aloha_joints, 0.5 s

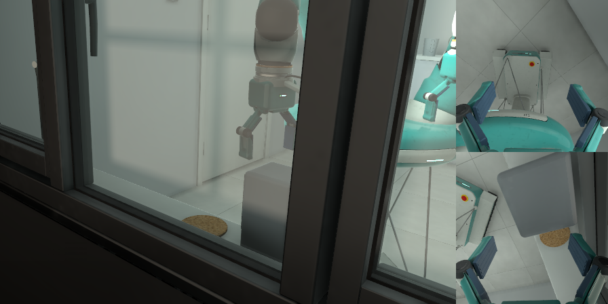R joints 28 32 83 -20 57 -48, 484 -465 179, 0 2 -100, 49 -87 -2, 96. L joints -39 43 92 -18 59 50, 433 -72 234, 0 0 -100, 0 -100 0, 96. Torso joints 436. Camera 1176 -646 393, -95 14 -29, 14 99 5
[-0.681, 0.751, 1.614, -0.316, 1.025, 0.880, 1.00, 0.490, 0.559, 1.453, -0.349, 0.999, -0.833, 1.00, 0.436]

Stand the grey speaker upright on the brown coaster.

[-0.681, 0.751, 1.614, -0.316, 1.025, 0.880, 1.00, 0.424, 0.671, 1.269, -0.367, 1.080, -1.039, 1.00, 0.436]
